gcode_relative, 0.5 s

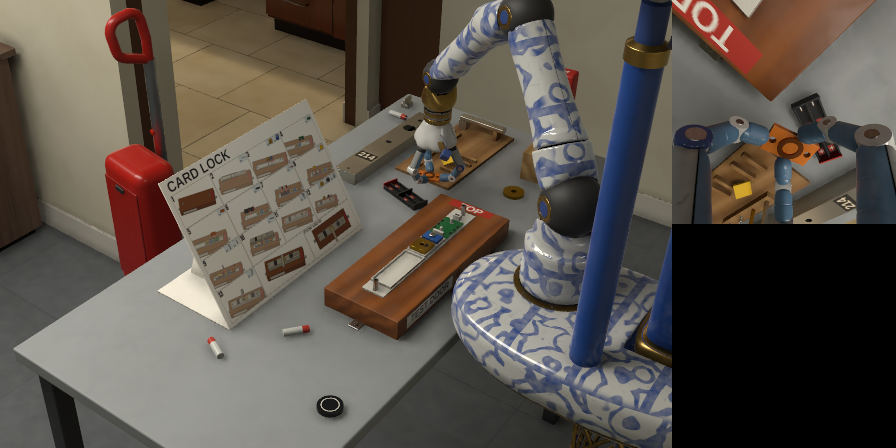R 473 -241 61, 2 -1 -100, 97 26 2, 33, tips 0 -25 131, 21 11 132, -21 11 132. Base. Camera -417 1313 1151, 49 -66 -56, -80 -60 0

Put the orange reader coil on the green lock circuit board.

G91 G1 X-37.9 Y39.3 Z7.5 A-0.3 B0.1 C29.3 S18.0
M100 (index) 0.5 1.2 0.0
M100 (middle) -0.5 1.2 0.0
